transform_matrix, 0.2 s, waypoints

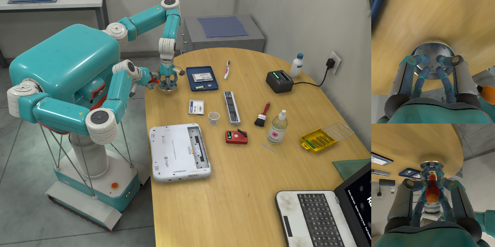R 312 186 863, 11 75 -65, -62 57 54, 17, tips 0 -16 122, 14 0 122, 0 14 122, -16 0 122. L 333 292 775, 0 0 -100, 58 -82 0, 22, tips 0 18 123, 18 0 123, 0 -18 123, -18 0 123. Base. Camera 921 -764 1674, -30 65 -69, 90 44 3
right matrix: -0.775 -0.622 0.115 0.312 -0.343 0.566 0.750 0.186 -0.531 0.541 -0.652 0.863; gripper: 0.017; thumb: 0.000 -0.016 0.122; index: 0.014 0.000 0.122; middle: 0.000 0.014 0.122; ring: -0.016 0.000 0.122
left matrix: 0.818 0.576 -0.003 0.333 0.576 -0.818 0.001 0.292 -0.002 -0.003 -1.000 0.775; gripper: 0.022; thumb: 0.000 0.018 0.123; index: 0.018 0.000 0.123; middle: 0.000 -0.018 0.123; ring: -0.018 0.000 0.123
base: 0.000 0.000 0.000

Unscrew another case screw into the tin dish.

right matrix: -0.781 -0.613 0.118 0.316 -0.332 0.569 0.752 0.204 -0.528 0.549 -0.648 0.847; gripper: 0.002; thumb: 0.000 0.006 0.107; index: -0.016 0.009 0.100; middle: 0.005 -0.022 0.092; ring: 0.014 0.009 0.101
left matrix: 0.818 0.576 -0.003 0.332 0.576 -0.818 0.001 0.292 -0.002 -0.002 -1.000 0.775
